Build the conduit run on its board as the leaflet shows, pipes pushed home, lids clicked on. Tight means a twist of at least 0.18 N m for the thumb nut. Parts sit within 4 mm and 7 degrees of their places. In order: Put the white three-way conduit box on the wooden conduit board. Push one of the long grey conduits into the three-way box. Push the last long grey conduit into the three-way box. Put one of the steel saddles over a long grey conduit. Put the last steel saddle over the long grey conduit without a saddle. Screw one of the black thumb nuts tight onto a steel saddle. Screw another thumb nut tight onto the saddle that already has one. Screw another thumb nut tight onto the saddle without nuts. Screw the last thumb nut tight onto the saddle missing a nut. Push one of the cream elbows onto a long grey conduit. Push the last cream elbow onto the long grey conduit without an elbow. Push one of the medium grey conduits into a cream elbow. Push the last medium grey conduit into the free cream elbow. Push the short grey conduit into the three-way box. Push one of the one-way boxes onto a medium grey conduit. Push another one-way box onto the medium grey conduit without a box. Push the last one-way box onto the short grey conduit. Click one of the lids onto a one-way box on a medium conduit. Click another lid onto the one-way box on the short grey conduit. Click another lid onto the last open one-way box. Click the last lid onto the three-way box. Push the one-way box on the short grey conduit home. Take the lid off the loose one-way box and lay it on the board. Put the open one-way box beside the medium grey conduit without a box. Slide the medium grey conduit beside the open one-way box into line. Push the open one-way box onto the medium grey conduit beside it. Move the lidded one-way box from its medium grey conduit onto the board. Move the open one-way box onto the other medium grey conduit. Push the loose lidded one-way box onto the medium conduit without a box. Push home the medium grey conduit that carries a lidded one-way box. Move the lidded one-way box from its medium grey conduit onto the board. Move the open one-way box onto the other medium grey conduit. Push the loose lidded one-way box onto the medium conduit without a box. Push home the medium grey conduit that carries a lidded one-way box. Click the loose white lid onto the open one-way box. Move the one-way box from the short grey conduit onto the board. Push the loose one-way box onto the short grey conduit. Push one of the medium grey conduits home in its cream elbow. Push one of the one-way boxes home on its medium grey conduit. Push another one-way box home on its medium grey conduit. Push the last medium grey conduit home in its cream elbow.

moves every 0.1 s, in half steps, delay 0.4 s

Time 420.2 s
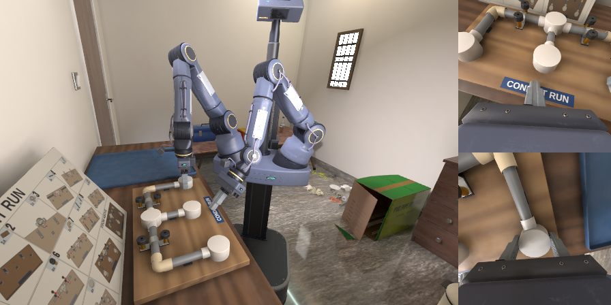C521 R459615440501600501479499598060e453490481 L490615399443572461443500582000e538502454

R505500498
R511500501
R510498503
R510498503
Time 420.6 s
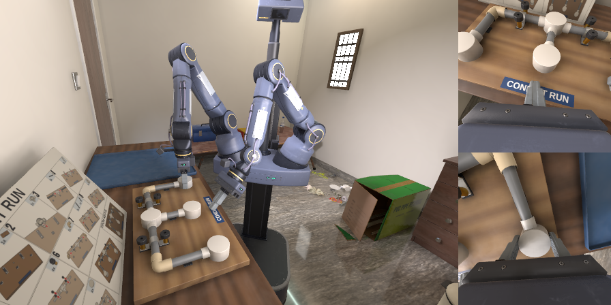C521 R459615440501600501479499598060e453490482 L490615399443572461443500582000e538502454

hold
hold
hold
R504498502
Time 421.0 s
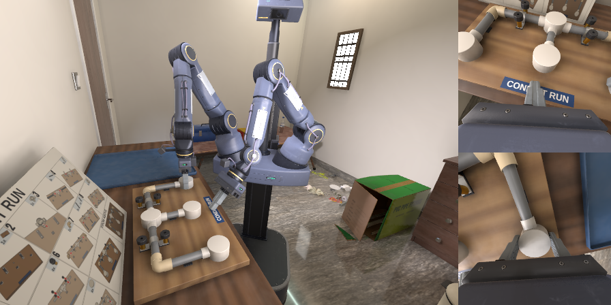C521 R460615441500600500480500598060e454490481 L490615399443572461443500582000e538502454

R506498501
hold
hold
R502500501
hold
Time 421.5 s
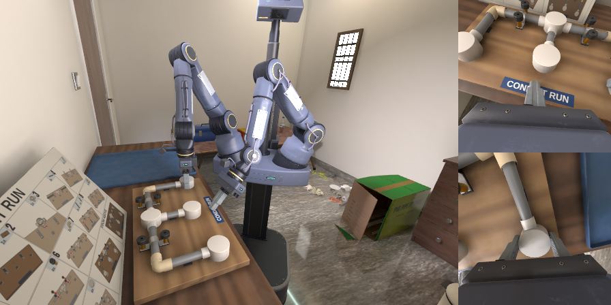C521 R460615441500600500480500598060e454490481 L490615399443572461443500582000e538502454

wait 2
R512498507
R522498510
R522498510
R519498508
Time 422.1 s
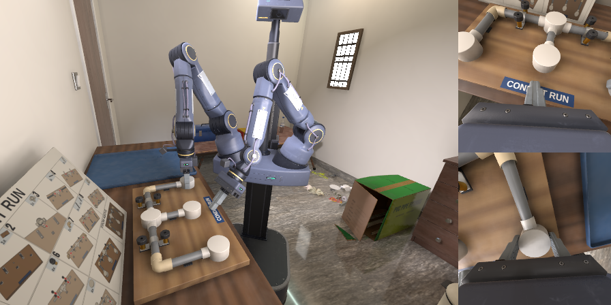C521 R461615441500600500480500598060e454490481 L490615399443572461443500582000e538502454

R513500505
R508500502
hold
hold
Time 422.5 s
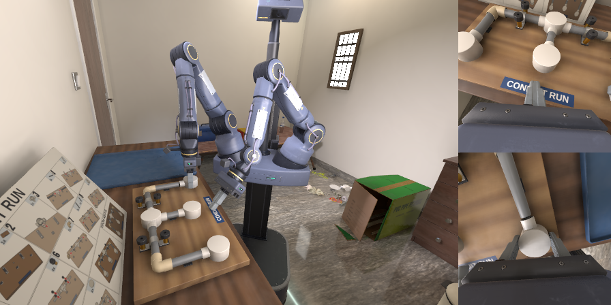C521 R465615443500600500480500598060e455489481 L490615399443572461443500582000e538502454

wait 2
R496498498
R489498494500502500500
R484498491
R484498491
R488500493
